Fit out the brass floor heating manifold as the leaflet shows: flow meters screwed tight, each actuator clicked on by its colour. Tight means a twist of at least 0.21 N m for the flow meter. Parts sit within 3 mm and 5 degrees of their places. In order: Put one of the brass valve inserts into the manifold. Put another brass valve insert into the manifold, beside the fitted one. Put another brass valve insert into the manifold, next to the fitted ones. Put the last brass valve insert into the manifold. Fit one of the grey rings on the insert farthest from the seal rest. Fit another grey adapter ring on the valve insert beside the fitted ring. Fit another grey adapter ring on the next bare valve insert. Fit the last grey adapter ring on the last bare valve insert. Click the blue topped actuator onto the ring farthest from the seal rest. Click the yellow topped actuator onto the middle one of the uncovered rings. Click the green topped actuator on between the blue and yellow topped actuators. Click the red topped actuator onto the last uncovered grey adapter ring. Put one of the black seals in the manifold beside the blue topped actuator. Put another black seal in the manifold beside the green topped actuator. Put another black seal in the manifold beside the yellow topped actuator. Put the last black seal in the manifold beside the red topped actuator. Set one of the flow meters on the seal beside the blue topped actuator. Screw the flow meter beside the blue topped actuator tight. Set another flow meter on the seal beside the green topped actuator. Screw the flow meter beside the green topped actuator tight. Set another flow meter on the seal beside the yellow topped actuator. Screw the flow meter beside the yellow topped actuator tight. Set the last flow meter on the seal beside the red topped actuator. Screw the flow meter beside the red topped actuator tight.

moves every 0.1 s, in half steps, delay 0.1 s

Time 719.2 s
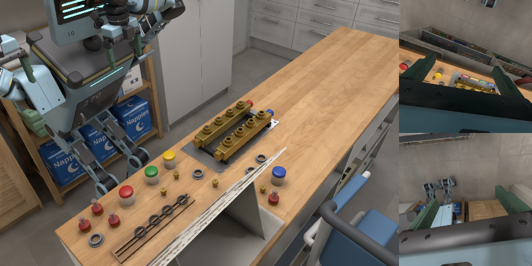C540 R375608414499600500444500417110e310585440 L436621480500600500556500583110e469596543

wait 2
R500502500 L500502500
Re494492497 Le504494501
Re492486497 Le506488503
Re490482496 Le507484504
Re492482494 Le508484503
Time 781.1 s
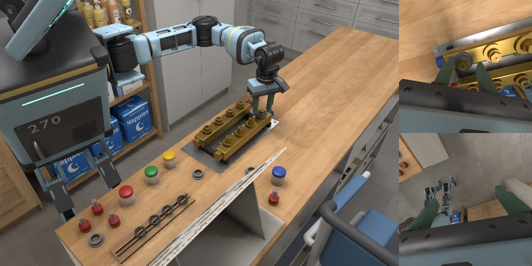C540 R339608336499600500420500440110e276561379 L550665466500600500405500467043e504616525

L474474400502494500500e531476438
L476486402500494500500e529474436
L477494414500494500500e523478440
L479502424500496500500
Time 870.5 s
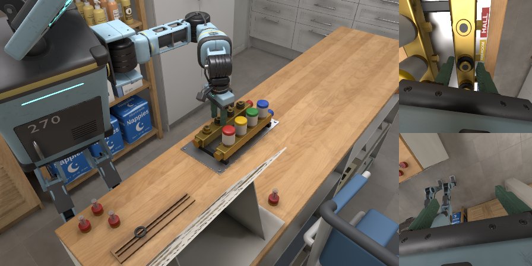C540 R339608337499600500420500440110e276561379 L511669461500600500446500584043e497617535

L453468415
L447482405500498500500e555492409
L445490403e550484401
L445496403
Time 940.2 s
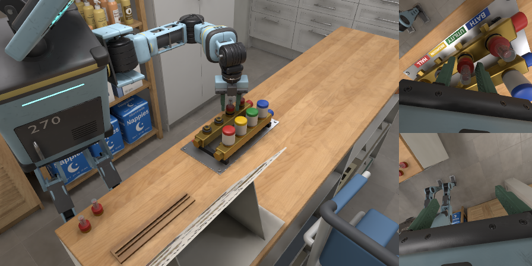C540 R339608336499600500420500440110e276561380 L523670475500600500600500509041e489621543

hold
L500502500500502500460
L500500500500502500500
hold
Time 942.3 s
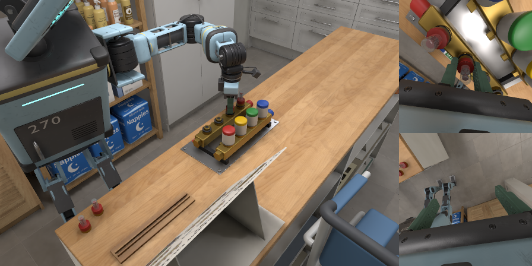C540 R339608336499600500420500440110e276560380 L523670475500600500470500405030e489621543

L498500502500610502500
L498500502500610502500e500500500
L498500502500610502500
L498500502500608502500
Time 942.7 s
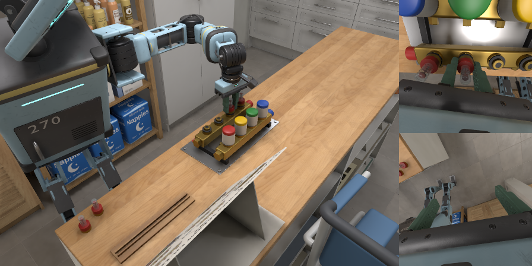C540 R339608336499600501420500440110e276561380 L523670475500600500410501457030e489621543

Re500498500 L498500502500610502500e500504500
L500500502500610502500
L500500502500610502500
L500500502500610502500
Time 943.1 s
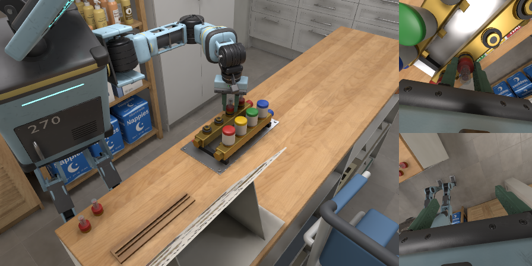C540 R339608336499600500420500440110e276561380 L523670475501600500407501537030e489621543

L500500502500610502500e502502500
L500500502500610502500
L500500502500610502500
Re500498500 L500500502502610500500e502502498
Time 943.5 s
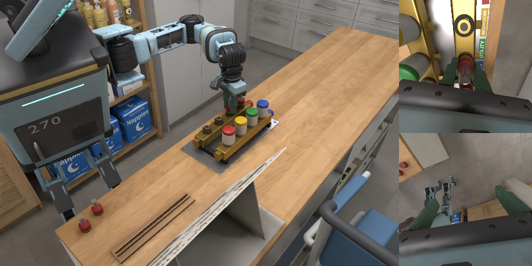C540 R339608336499600500420500440110e276561380 L523670475500600500474500597030e489621544

L500500502502610500500
L500500502500610500500
L500500500500610500500e504500498
L500500500500608500500
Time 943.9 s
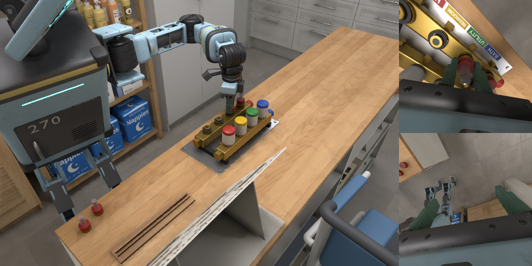C540 R339608336499600500420500440110e276561380 L523670475500600500544500590030e489621544

L500500500500602500500
L500500500500564500500
L500500500500524500500
hold
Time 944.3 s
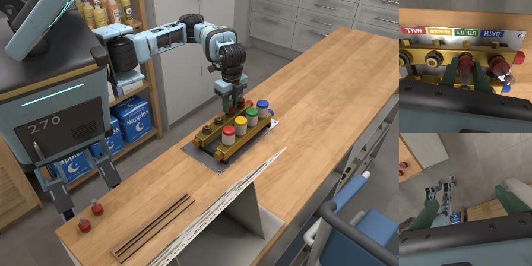C540 R339608336499600500420500440110e276561380 L523670475500600500581500558030e489620544

hold
L500500500500500500511
hold
hold
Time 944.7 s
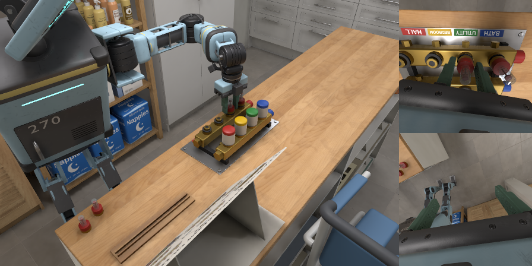C540 R339608336499600500420500440110e276561380 L523670475500600500581500558041e489620544

hold
L500500500500492500500
L500500500500454500500e502506500
L500500500500414500500
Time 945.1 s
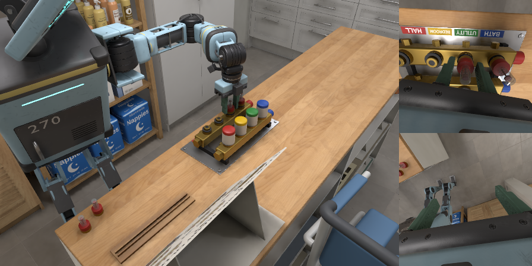C540 R339608336499600500420500440110e276561380 L523670475500600500566500575041e489621544

L500500500500396500500
L500500500500394500500e502502500
L500500500500394500500
L500500500500392500500
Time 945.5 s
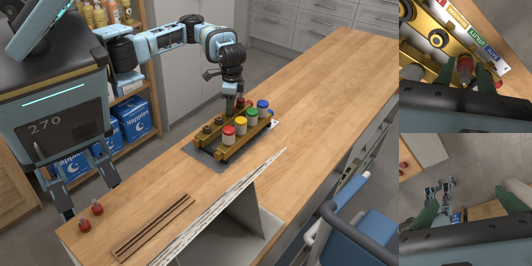C540 R339608336499600500420500440110e276561380 L523670475500600500492500600041e489621544

Re500498500 L500500500500392500500e502502498
L500500500500394500500
L500500500500394500500
L500500500500392500500e502502500
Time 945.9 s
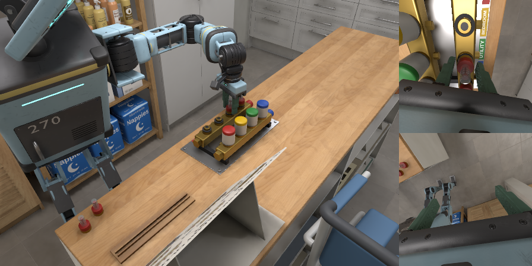C540 R339608336499600500420500440110e276561380 L523670475500600500430500571041e489621544

L500500500500392500500
L500500500500392500500
L500500500500392500500e502500500
L500500500500392500500
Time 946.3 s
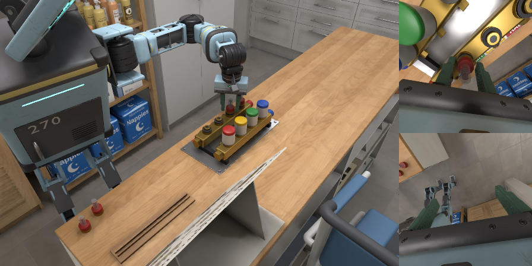C540 R339608336499600500420500440110e276561380 L523670475500600500401500488041e489621544

L500500500500394500500
Re500498500 L500500500502394500500e502504498
L500500500502392500500
L500500500500392500500
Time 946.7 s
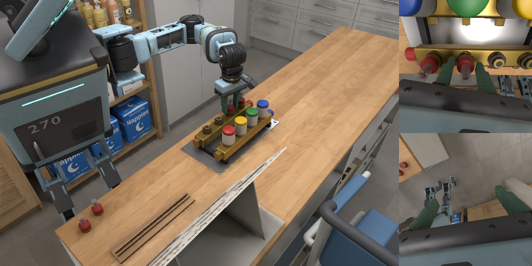C540 R339608336499600500420500440110e276560380 L523670475500600500432500426041e489621543

L500500500500392500500e502500500
L500500500500392500500
L500500500500392500500
Re500498500 L500500500502394500500e500504500
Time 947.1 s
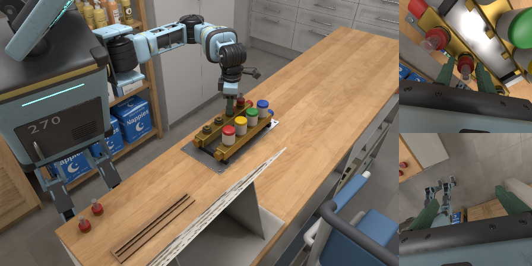C540 R339608336499600500420500440110e276561380 L523670475500600500507500400041e489621544

L500500500502394500500
L500500498500392498500
L500500500500392500500
Re500498500 L500498500500400500500e500504500
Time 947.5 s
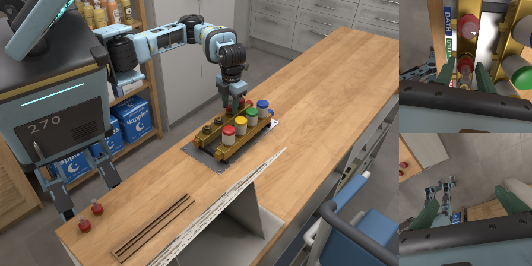C540 R339608336499600500420500440110e276560380 L523670475500600500582500443041e489621544

L500500500500438500500
L500500500500478500500
hold
L500500500500500500460
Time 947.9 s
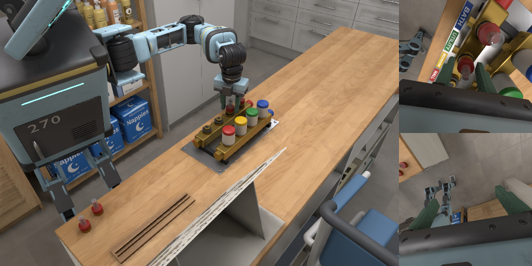C540 R339608336499600500420500440110e276560380 L523670475500600500591500459041e489622544

hold
hold
hold
L500500500500508500500
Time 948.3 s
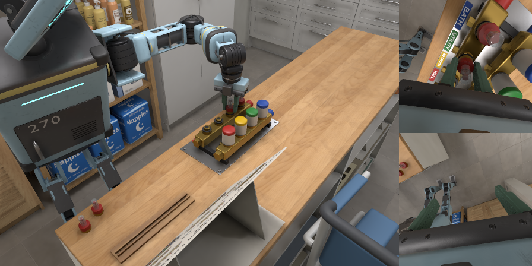C540 R339608336499600500420500440110e276560380 L523670475500600500591500459030e489622544

L500500500500546500500
L500500500500586500500
L500500500500606500500e502500498
L500500500500608500500
